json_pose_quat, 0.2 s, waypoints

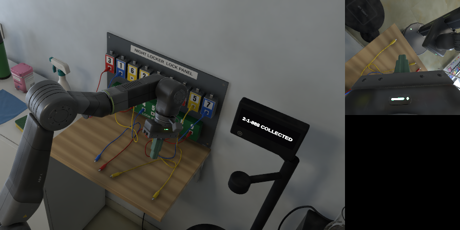R 338 -396 1023, -36 12 -92, -51 81 30, 0. Base. Camera -433 -445 1858, 76 1 -65, 12 -99 12
{"arm": {"position": [0.338, -0.396, 1.023], "rotation": [0.159, 0.291, -0.937, -0.112], "gripper": 0.000}, "base": [0.000, 0.000, 0.000]}

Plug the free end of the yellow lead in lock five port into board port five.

{"arm": {"position": [0.326, -0.412, 1.004], "rotation": [0.226, 0.083, -0.965, -0.107]}}
